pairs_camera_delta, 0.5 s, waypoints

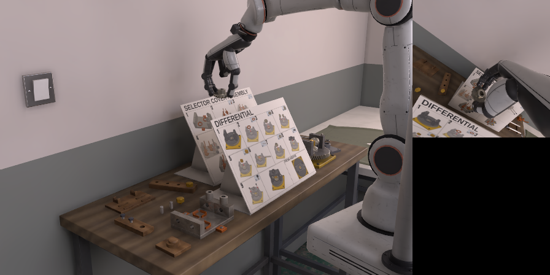R 51 -153 1424, 2 96 29, -77 -17 62, 46, tips 21 34 176, 33 101 178, 9 101 178, -14 61 79, -31 60 72. Base. Camera 1457, -2 -96 -29

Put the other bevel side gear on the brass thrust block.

position x=+165 y=-35 z=+103 rotation rx=+0.1 ry=+0.3 rz=-0.5 grip=-15 thumb thumb_x=+0 thumb_y=+17 thumb_z=-4 index index_x=-1 index_y=-7 index_z=-2 middle middle_x=+0 middle_y=-9 middle_z=-2 ring ring_x=+0 ring_y=+0 ring_z=+0 little little_x=+1 little_y=+0 little_z=+0 | base forward=+0 left=+0 turn_left=+0.0
